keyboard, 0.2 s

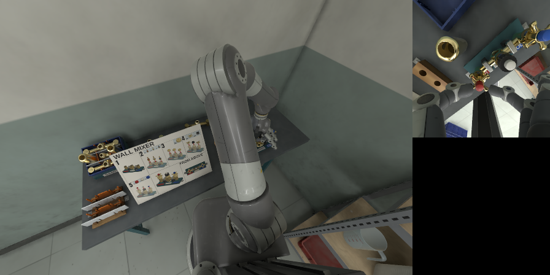R 266 694 497, 4 100 -9, 95 -6 -32, 29, tips 0 -27 158, 30 119 162, 0 25 160, -30 119 161. Camera 820, 0 80 59, 100 0 0

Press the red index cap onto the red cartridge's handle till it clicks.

> r11 s1 z27 thumb 0 -12 7 index 0 1 -1 middle 0 16 12 ring 0 1 -1
